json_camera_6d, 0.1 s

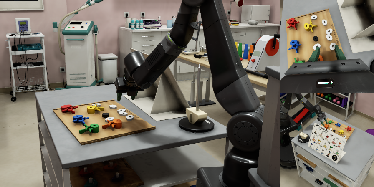R -60 17 1357, -20 55 81, 95 -9 30, 50. Base. Camera 528, 0 -96 -29
{"arm": {"position": [-0.060, 0.017, 1.357], "rotation": [-0.233, -0.829, 0.508, 0.951, -0.087, 0.296], "gripper": 0.050}, "base": [0.000, 0.000, 0.000]}

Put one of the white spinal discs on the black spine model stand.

{"arm": {"position": [-0.054, 0.012, 1.387], "rotation": [-0.255, -0.830, 0.496, 0.943, -0.100, 0.317], "gripper": 0.060}, "base": [0.000, 0.000, 0.000]}
